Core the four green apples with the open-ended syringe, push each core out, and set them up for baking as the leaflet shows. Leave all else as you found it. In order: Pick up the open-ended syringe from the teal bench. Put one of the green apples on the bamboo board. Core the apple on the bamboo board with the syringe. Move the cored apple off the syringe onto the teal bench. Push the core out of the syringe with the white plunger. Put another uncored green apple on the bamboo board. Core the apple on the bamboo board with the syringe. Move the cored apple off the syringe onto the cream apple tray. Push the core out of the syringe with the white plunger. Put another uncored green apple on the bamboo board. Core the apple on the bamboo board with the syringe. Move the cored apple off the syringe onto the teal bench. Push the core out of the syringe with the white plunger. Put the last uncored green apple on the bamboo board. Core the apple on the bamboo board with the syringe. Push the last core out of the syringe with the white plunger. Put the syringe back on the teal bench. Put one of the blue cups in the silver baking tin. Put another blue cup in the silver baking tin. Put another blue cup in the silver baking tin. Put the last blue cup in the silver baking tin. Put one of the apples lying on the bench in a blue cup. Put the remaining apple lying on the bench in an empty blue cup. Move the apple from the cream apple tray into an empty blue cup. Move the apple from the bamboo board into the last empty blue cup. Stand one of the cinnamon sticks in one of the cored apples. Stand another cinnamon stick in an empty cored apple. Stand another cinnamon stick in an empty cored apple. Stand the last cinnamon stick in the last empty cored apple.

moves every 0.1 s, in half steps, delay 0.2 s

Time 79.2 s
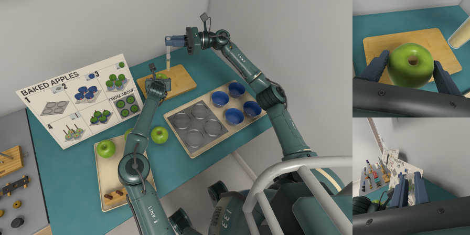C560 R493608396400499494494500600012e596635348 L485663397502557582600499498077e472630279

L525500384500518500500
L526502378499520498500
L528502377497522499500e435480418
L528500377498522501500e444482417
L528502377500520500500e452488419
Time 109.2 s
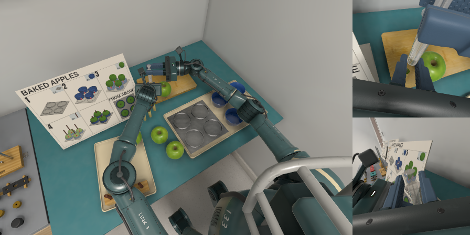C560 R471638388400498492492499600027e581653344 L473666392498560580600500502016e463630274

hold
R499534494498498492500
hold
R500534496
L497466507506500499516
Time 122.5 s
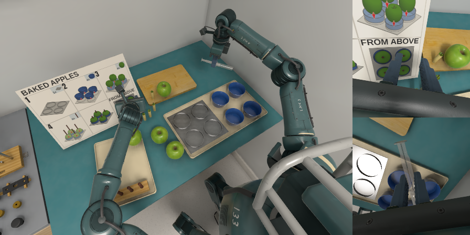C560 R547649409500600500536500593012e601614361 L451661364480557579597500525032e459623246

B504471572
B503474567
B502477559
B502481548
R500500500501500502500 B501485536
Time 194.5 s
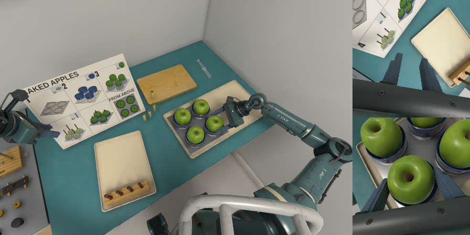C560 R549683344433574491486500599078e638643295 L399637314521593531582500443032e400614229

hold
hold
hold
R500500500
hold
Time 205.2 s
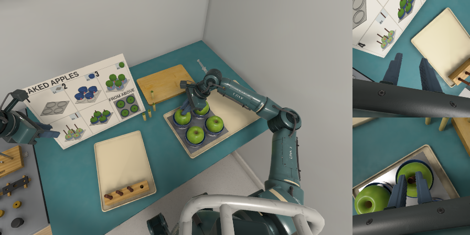C560 R511670354452587489477500597022e601637322 L399637314521593531582500443032e399614228

hold
hold
R498476497501500497500
R493454488500500496503
R474450457499500498500
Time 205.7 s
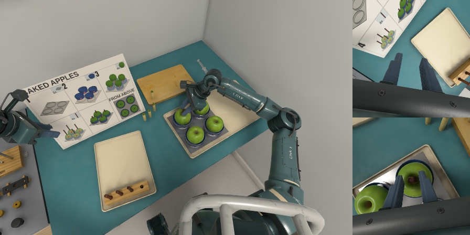C560 R511670354452587489477500597028e601637322 L399637314521593531582500443032e399614228

R455464427
R442478406500498500500
R438486400
R438492400
R438492400
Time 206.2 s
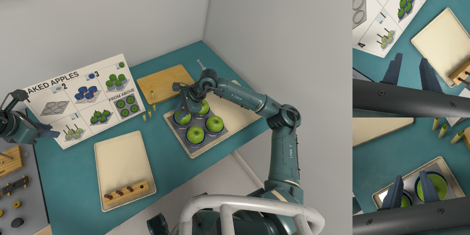C560 R503661340454588489477500597031e598632323 L399637314521593531582500443032e399614228

R437492398e450476507
R437490398498498501500e445472506
R438490400e437474504
R440492398e430474501
R439492397e422470496
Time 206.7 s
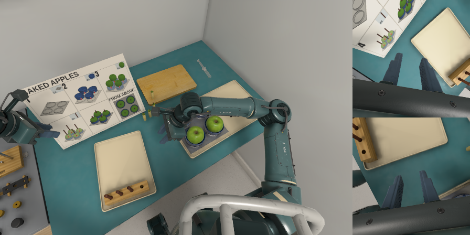C560 R487659313455588489477500597031e586627325 L399637314521593531582500443032e399614228

R439490397
R439492401500498500500
R444492405
R454494422
R466494441498500501500
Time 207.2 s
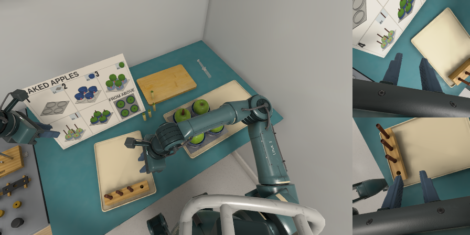C560 R470657284455589489476500597031e560618322 L399637314521593531582500443032e399614228

R481498469
R494498490
hold
hold
R489522497499498503500
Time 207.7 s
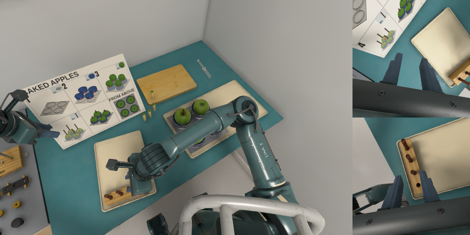C560 R465656273455589489476500597031e553615319 L399637314521593531582500443032e399614228

R480544494
R482554494
R491552496
R493550497501500502500
R496546498
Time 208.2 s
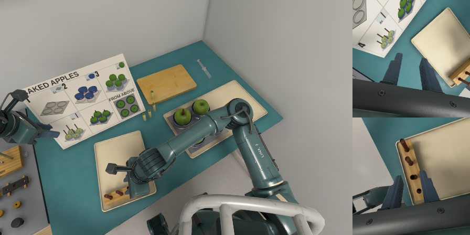C560 R461665272454588488475500597031e550619320 L399637314521593531582500443032e399614228

R497528499
hold
hold
R500500500500500500475
hold
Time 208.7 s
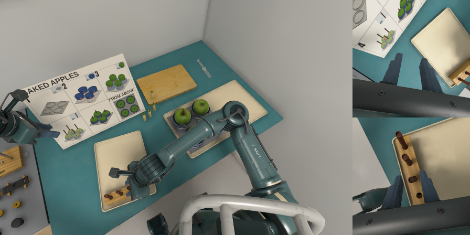C560 R461673272454588488475500597031e549623320 L399637314521593531582500443032e399614228

hold
hold
hold
hold
hold
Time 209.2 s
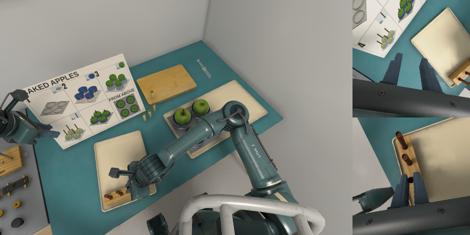C560 R461673272454588488475500597010e549623320 L399637314521593531582500443032e399614228

hold
R500468500
R501434502
R502414503
R508414505e513456490
R526422519
R548434536
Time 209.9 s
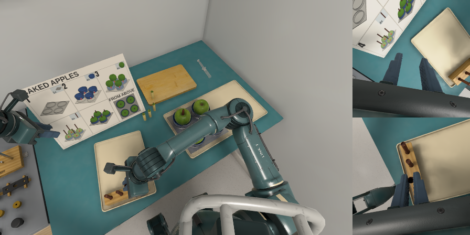C560 R461657273454588488475500597010e551616319 L399637314521593531582500443032e399614228

R575462557
R592486570500502500500
R602500578
R604504577
R604504577
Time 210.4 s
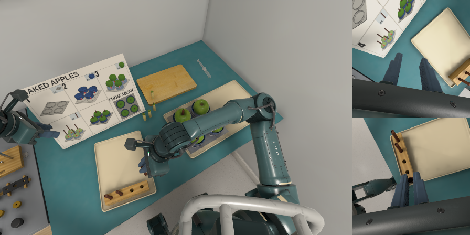C560 R478647285453587489476500597010e568615322 L399637314521593531582500443032e399614228

R604504577
R605504579501502497500e611528478
R605504579
R606504576
R606504576
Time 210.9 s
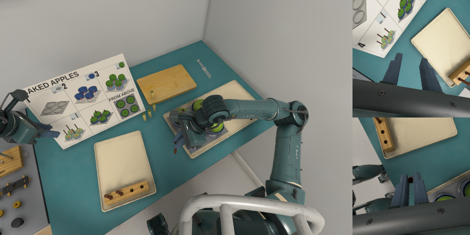C560 R508647308453588489477500597010e604626320 L399637314521593531582500443032e399614228

R604502577
R604504577501502497500
R604504577
R604502577e547506462
R603502575
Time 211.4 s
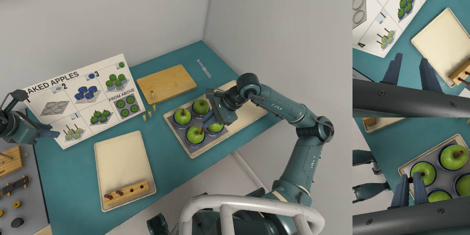C560 R532647326453588489477500597010e621632312 L399637314521593531582500443032e399614228

R598502571
R578506558
R556510541501502497500
R530508522
R510504508
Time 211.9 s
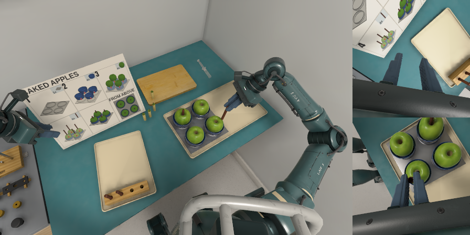C560 R556648344453587488477501597010e630634304 L399637314521593531582500443032e400615229

hold
hold
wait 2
R475506494
R453512489
R453520489
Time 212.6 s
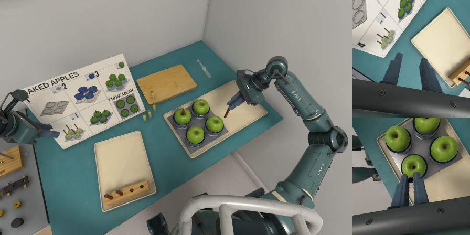C560 R558649346454588489478500598010e630635304 L399637314521593531582500443032e400615229

R467524492501500502500
R483528496501500502500
R494532499
R500534500
R502536499
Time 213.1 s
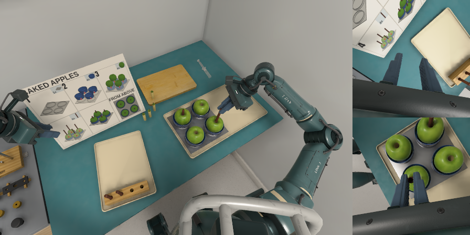C560 R549654344453588489478500598010e628636306 L399637314521593531582500443032e400615229

R502544499
R503550501
R500550500
R500544500
R500526500
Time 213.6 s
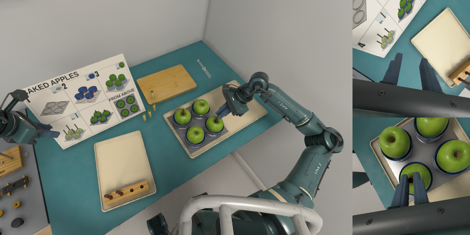C560 R549666344453588489478500598010e631640303 L399637314521593531582500443032e400615229

R500510500
hold
hold
R500500500
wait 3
R500500500500500500518
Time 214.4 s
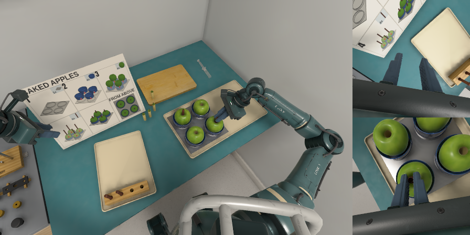C560 R549671344453588489478500598010e632641303 L399637314521593531582500443032e400615229

hold
hold
R500500500
hold
hold
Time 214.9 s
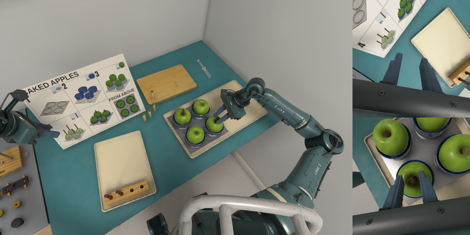C560 R549671344453588489478500598028e632641303 L399637314521593531582500443032e400615229

R496472498
R489446493
R459446471502502499503
R428464448
R410478434500502500500
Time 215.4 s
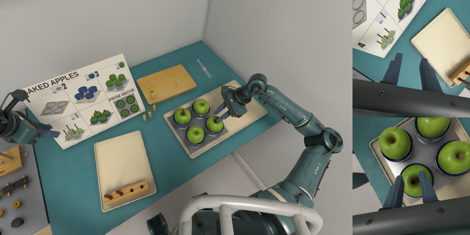C560 R547664342453588490478500598028e631640304 L399637314521593531582500443032e400615229

R405488429498502501500
R403492426498504501500e452484537
R404494428e446480538
R404494428500502500500
R404494428498502501500
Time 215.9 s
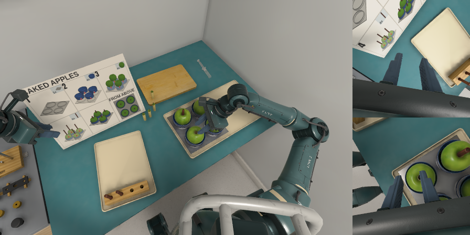C560 R521659322454588491481500598031e617635315 L399637314521593531582500443032e400614229

R403492426499504503500
R405492427
R404492425500502500500e396466526
R403494426498504501500e391464518
R404492428e390466509
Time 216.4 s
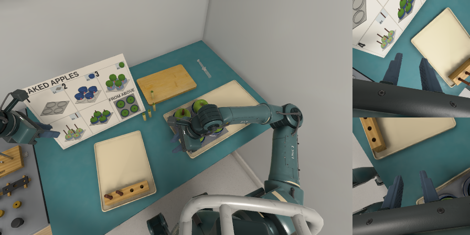C560 R499658304453588493483500599031e599631323 L399637314521593531582500443032e400614229

R405492427498502501500
R405492427498504501500
R405494427
R408492427
R412492434500502500500
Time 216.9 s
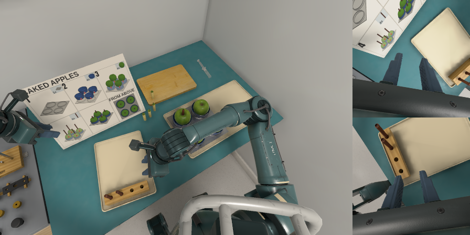C560 R471657282454588494487500599031e562620323 L399637314521593531582500443032e400615229

R427494446500504500500
R447496460
R473498479
R491498494
R498500501
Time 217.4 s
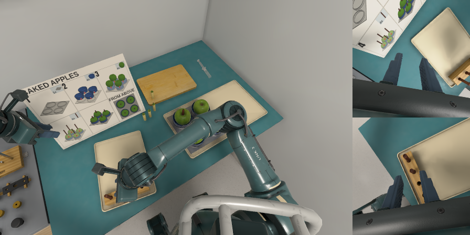C560 R455656270454589495489500599031e544616315 L399637314521593531582500443032e400615229

hold
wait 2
R490522499499500503500
R483546499
R485558498
R490554499
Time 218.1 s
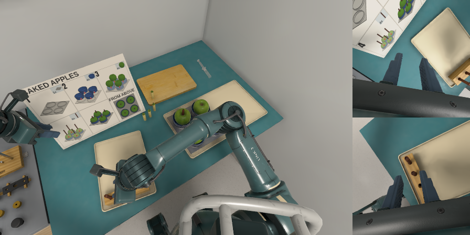C560 R454657269453588495489500599031e542617315 L399637314521593531582500443032e400615229

R493550500
R494546499
R497530499
hold
hold
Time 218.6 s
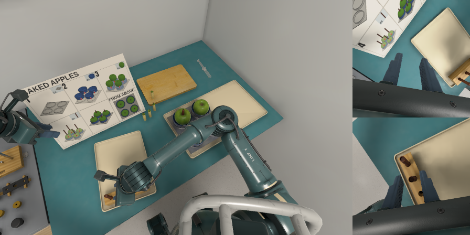C560 R451672269452588495489500599031e539624316 L399637314521593531582500443032e400615229

R500498500500500500475
hold
hold
hold
hold
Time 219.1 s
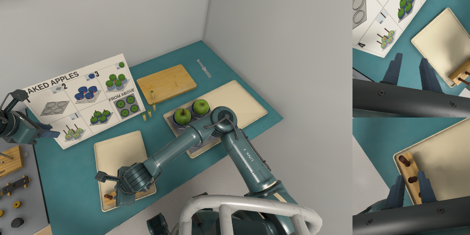C560 R451672269452588494489500599016e539624316 L399637314521593531582500443032e400615229

hold
hold
hold
R500470500
R501440502
R502420503
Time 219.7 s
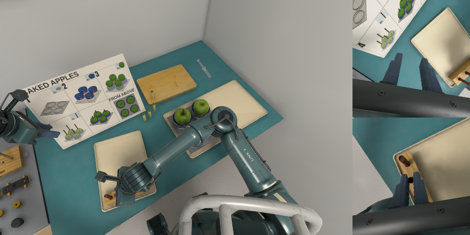C560 R451672269452588494489500599010e539624316 L399637314521593531582500443032e400615229

R506418506
R521422515
R541434529500502500500
R568458550
R589484565500502500500
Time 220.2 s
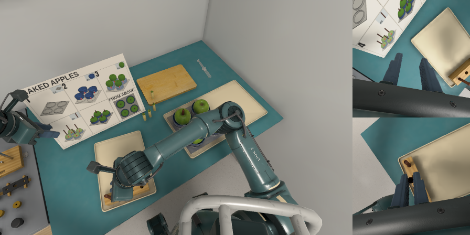C560 R454651271452588495489500599010e542616314 L399637314521593531582500443032e400615229

R598498571500504500500
R601502572e612516525
R601502572501504497500
R601504572501504497500
R599504573501504497500
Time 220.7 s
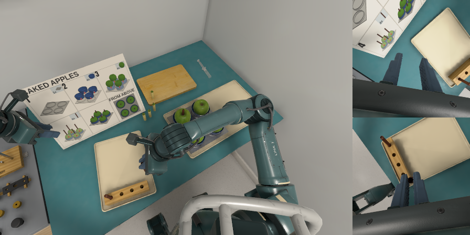C560 R478647289451587496492500600010e567618323 L399637314521593531582500443032e400615229

R601504572499504498500
R602504574499504498500
R602504574502504499500
R601502572502504499500
R601502572501504497500e592520459
